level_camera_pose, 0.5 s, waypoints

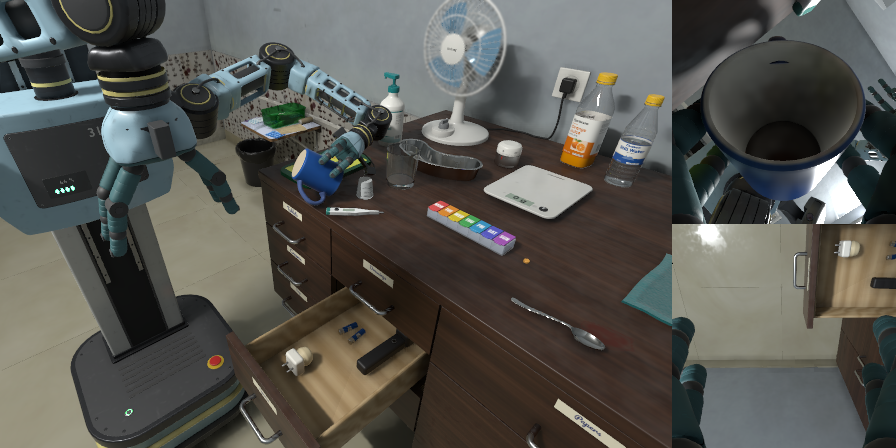R -193 244 381, 0 100 0, 77 0 63, 112, tips 19 -66 131, 19 66 131, -19 66 131, -19 -66 131. L -36 394 801, -63 26 -73, 47 -61 -63, 69, tips 19 42 131, 19 -43 132, -19 -42 132, -19 42 132. Camera 1222, 0 56 83, 100 0 0
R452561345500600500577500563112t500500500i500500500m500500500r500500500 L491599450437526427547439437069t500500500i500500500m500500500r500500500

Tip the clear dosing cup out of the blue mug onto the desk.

L491598450436523427550441437054t500470494i500547487m500546486r500455487
